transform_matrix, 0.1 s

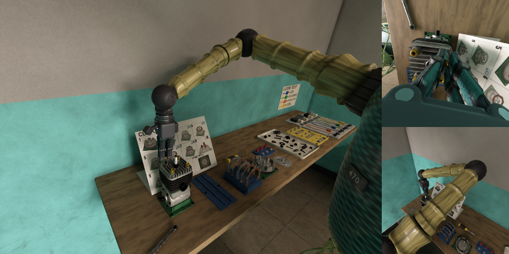R 684 -218 245, 1 0 -100, 66 -75 0, 8. Base. Camera 453 347 642, 21 -89 -41, -97 -24 4
matrix: 0.754 0.657 0.006 0.684 0.657 -0.754 0.002 -0.218 0.006 0.002 -1.000 0.245; gripper: 0.008
base: 0.000 0.000 0.000

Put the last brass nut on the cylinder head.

matrix: 0.754 0.656 0.006 0.683 0.656 -0.754 0.002 -0.218 0.006 0.002 -1.000 0.242; gripper: 0.000
